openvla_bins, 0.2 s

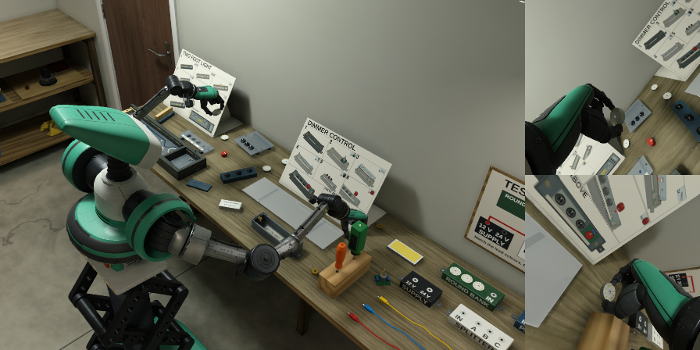R 329 217 1794, 21 90 39, 74 -40 53, 19, tips 15 22 124, 15 69 125, 7 44 63, -10 42 57, -22 42 51. L -190 -263 2043, 23 57 79, -89 45 -7, 19, tips 15 -24 124, 15 -70 125, 7 -45 63, -10 -43 56, -22 -42 51. Base. Camera 2232, 2 -78 -62

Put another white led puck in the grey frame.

119 113 123 137 122 121 11 128 128 128 128 128 128 128 128 128 128 129 127 128 128 128 130 145 126 131 131 139 11 128 128 128 128 128 128 128 128 128 128 128 128 128 128 128 128 128 128
